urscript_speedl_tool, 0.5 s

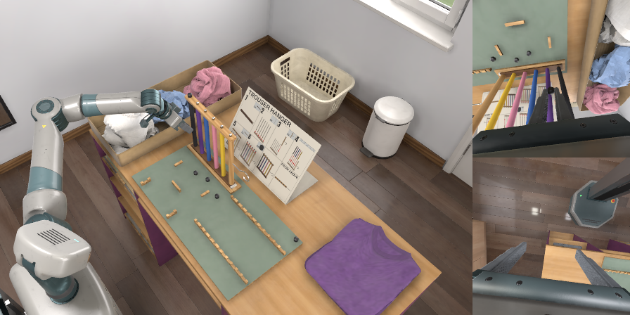R 119 1129 154, 0 100 0, -62 0 79, 128. L -195 1227 1141, 40 86 31, -62 0 79, 17. Base. Camera 1442, 0 78 63, 100 0 0

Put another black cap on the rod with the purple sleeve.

speedl(in_tool([0.000, 0.000, 0.000, 0.00, 0.00, 0.00]), a=5) # right
rq_move(0) # right
speedl(in_tool([-0.114, -0.019, -0.204, 0.00, 0.00, 0.00]), a=5) # left
rq_move(255) # left
set_base([0.000, 0.000, 0.000])
